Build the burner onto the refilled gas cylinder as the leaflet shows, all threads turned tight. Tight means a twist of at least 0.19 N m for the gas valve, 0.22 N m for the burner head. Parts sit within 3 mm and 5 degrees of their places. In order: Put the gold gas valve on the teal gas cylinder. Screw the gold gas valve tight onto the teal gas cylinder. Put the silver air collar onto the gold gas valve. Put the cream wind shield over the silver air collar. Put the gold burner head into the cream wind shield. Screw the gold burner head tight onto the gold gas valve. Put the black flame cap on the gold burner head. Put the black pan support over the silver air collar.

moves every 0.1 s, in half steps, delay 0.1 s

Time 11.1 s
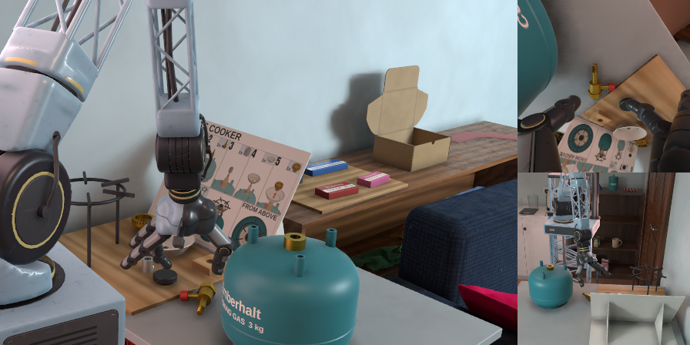C517 R475658591507594533401503513081t500447676i530625657m500551678r470625657e457483533

hold
hold
hold
R504518507
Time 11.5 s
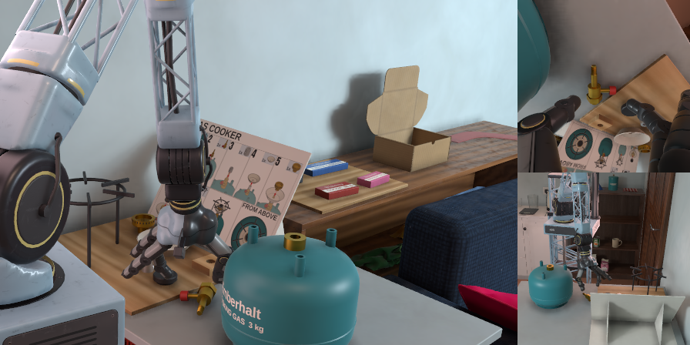C517 R475662593508594533401503513081t500447676i530625657m500551678r470625657e457486537

R505536512
R505548516
R506544516500498500500
R503538513
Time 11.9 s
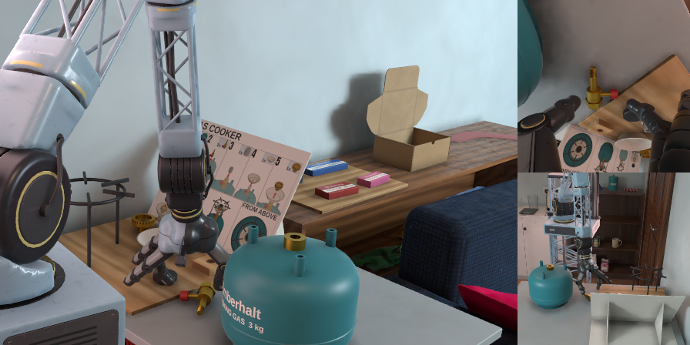C517 R476668595508594533401503513081t500447676i530625657m500551678r470625657e458492542

R503532510
R501522507
R504518505
R504520505m500501502
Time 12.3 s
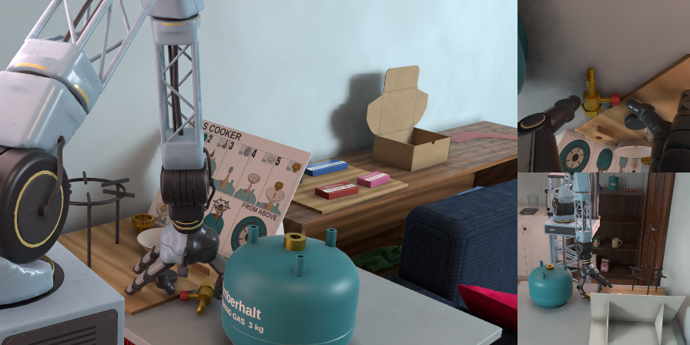C517 R476673597506594534401502512080t500447676i530625657m500550676r470625657e460497546

R504520505m500501503
hold
Rm500501504
Rm500501504
